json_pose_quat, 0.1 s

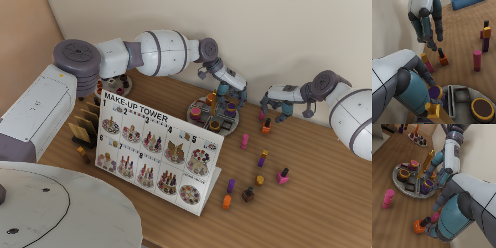R 847 -178 106, 1 6 -100, 36 93 6, 19, tips 21 31 153, 22 85 155, 9 54 93. L 864 -23 66, -17 -9 -98, -32 95 -3, 19, tips 21 -31 153, 23 -85 154, 9 -56 79. Base. Camera 134 -163 923, 54 25 -80, 40 -91 -1
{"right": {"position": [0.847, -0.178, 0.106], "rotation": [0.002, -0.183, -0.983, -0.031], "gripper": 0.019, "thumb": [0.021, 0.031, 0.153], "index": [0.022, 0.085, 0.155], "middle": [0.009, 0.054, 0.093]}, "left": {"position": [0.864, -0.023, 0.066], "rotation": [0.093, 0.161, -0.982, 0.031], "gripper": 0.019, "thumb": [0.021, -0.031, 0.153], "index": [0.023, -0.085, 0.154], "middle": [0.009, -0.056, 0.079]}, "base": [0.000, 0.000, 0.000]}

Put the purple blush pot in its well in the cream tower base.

{"right": {"gripper": 0.018, "index": [0.022, 0.085, 0.154]}, "left": {"position": [0.863, -0.023, 0.059], "gripper": 0.003, "thumb": [0.023, -0.049, 0.149], "index": [0.024, -0.069, 0.151]}}
